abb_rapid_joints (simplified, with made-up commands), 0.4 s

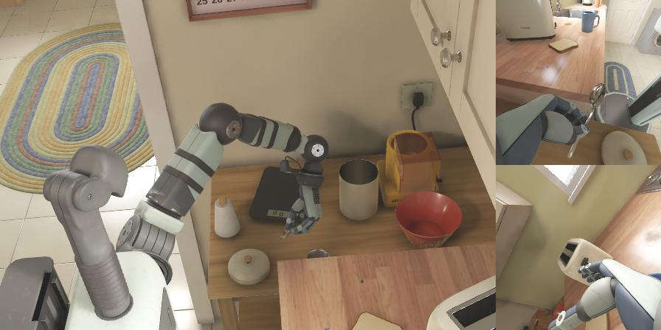R joints 143 66 45 142 8 30 49, 467 -90 358, 36 93 12, 86 -28 -42, 81, tips 13 -10 103, 18 89 104, 3 90 105, -11 90 102. L joints 137 38 -24 82 -37 -75 -42, 375 395 148, -69 -15 -71, -55 75 37, 0, tips 12 -35 104, 20 -46 105, 5 -44 104, -8 -36 47. Torso joints 669. Camera 381 -739 1337, -6 76 -65, 99 -1 -10
T_ROB_R: MoveAbsJ [143.5,65.7,44.6,142.0,8.1,29.6,48.5], v10, fine, tool0;
T_ROB_R: g_MoveTo 80.6;
T_ROB_R: Set_thumb [12.5,-10.3,103.3];
T_ROB_R: Set_index [17.8,89.0,104.3];
T_ROB_R: Set_middle [3.3,89.6,105.3];
T_ROB_R: Set_ring [-10.6,89.9,102.2];
T_ROB_L: MoveAbsJ [137.1,38.1,-23.9,81.7,-36.7,-74.9,-41.6], v10, fine, tool0;
T_ROB_L: g_MoveTo 0.0;
T_ROB_L: Set_thumb [12.4,-34.6,104.0];
T_ROB_L: Set_index [19.7,-45.9,104.7];
T_ROB_L: Set_middle [4.8,-44.3,104.2];
T_ROB_L: Set_ring [-8.5,-35.8,47.2];
Set_torso [669.2];

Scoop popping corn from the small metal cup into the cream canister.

T_ROB_L: MoveAbsJ [142.0,39.8,-22.0,84.9,-26.1,-77.4,-23.7], v80, fine, tool0;
T_ROB_L: Set_thumb [13.6,-53.5,95.1];
T_ROB_L: Set_index [17.6,-37.6,100.9];
T_ROB_L: Set_middle [4.4,-36.4,100.4];
T_ROB_L: Set_ring [-8.4,-35.9,47.2];
